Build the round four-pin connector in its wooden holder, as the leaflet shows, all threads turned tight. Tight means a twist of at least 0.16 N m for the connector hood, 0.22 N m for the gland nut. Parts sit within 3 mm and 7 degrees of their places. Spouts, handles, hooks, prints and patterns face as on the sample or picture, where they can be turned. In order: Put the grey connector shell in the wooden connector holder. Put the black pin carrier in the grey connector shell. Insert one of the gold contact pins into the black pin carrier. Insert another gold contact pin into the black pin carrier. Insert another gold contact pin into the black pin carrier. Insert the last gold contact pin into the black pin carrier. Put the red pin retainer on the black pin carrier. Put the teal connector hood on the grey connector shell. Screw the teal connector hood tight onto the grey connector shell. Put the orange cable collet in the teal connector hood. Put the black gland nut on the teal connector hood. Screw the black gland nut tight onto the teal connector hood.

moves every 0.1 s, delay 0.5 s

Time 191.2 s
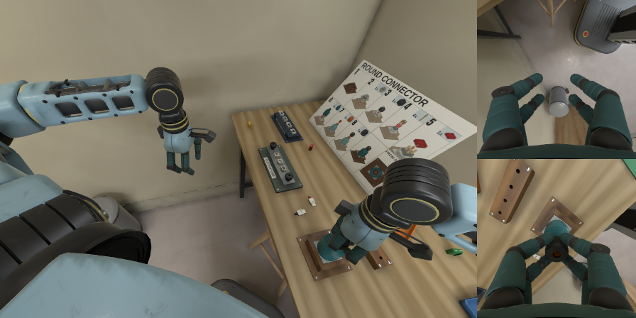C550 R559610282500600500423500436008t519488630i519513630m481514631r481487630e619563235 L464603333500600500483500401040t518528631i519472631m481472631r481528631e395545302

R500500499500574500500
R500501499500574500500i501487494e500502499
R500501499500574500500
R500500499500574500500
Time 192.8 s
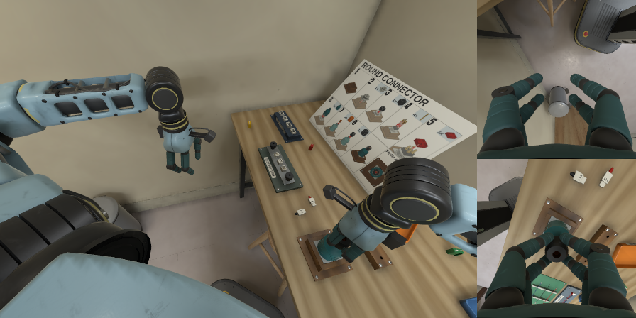C550 R559610282500600500586501551008t519488630i519512630m481513631r481487630e618567235 L464602333500600500483500401040t518528631i519472631m481472631r481528631e395545302

R500500499500511500500
Rt499509496i501488495m501484493r501514494
hold
hold
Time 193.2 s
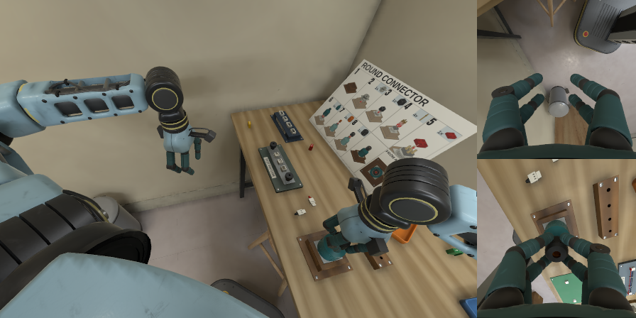C550 R559611282500600500597500477008t519488630i519513630m481513631r481487630e618568235 L464603333500600500483500401040t518528631i519472631m481472631r481528631e395545302

R500500499500499500500t500504498i501494497m501492497r501507497
R500500499500498500500t500499500i500499500m500499500r500499500
R500499499500495500500t500498500i500502500m500502500r500498500
R500499499500490500500t500496500i500504500m500504500r500496500
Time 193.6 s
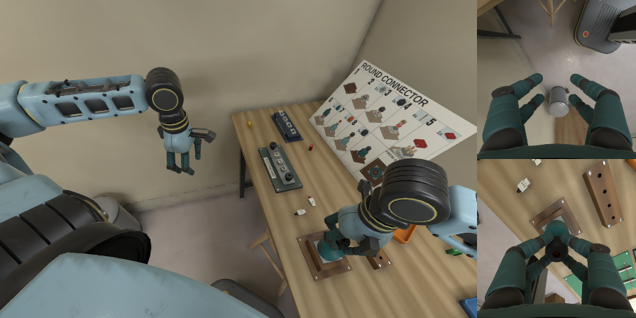C550 R559611282500600500595500468008t519489630i519513630m481513631r481487630e618568235 L464603332500600500483500401040t518528631i519472631m481472631r481528631e395545302

R500499499500470500500t500492500i500507500m500507500r500494500
R500499499501449500500t499491501i500508500m500508500r500493500
R500499499501432500500i500506501m500506500r500494500
R500500499500425501500t499497501i500502501m500502500r500497500
R500500499500423500500t500500501
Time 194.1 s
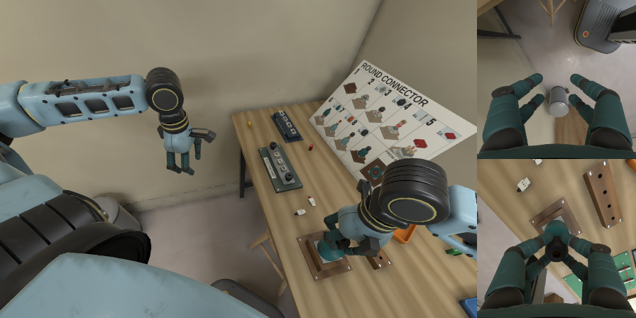C550 R559611282500600499596500471012t519487630i519514630m481515631r481485631e618568235 L464603333500600500483500401040t518528631i519472631m481472631r481528631e395545302

R501500499500422500500t500501500m500499500r500501500e501495500
R500499499500422500500
R500499499500421500500
R500499498500421501500
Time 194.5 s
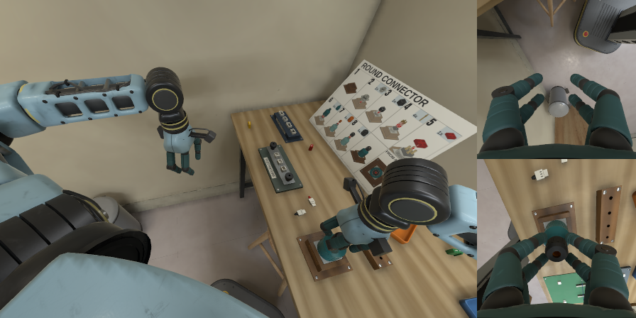C550 R559610282500600500597500525027t518478631i519522631m481523631r481478631e618568235 L464603332500600500483500401040t518528631i519472631m481472631r481528631e395545301

R500500498500421501500e501496499
R501500499500422500500
R501500499500422500500
R500500499500422500500
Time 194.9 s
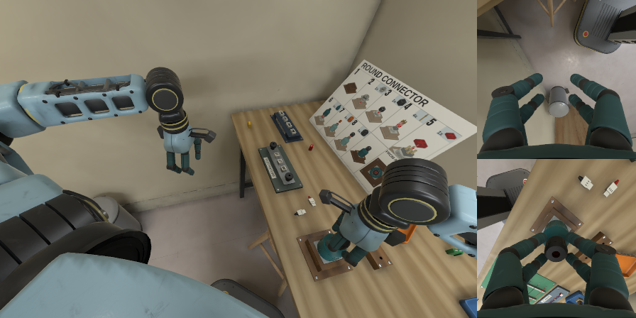C550 R559610282500600500543500590026t518479631i519521631m481522631r481478631e618566235 L464603332500600500483500401040t518528631i519472631m481472631r481528631e395545301

R500500499500421500500
R500500499500421500500e501493501
R500499499500421500500
R500499499500422500500
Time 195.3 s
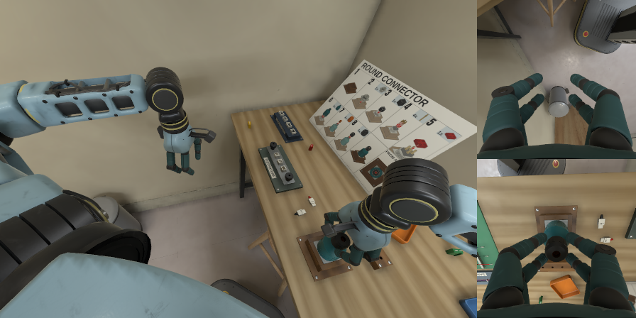C550 R559610282500600500458500591026t518479631i519521631m481522631r481479631e618565235 L464603332500600500483500401040t518528631i519472631m481472631r481528631e395545301

R500499499500422500500
R500500499500422500500
R500500499500421501500
R500500499500421501500
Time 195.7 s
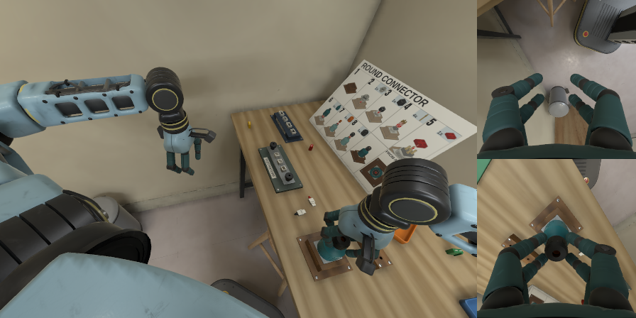C550 R559611282500600500403500525026t518479631i519521631m481522631r481479631e619564235 L464603332500600500483500401040t518528631i519472631m481472631r481528631e395545301

R500500499500421500500
R500499499501422500500e501495500
R500499499501422500500
R501499498501422500500
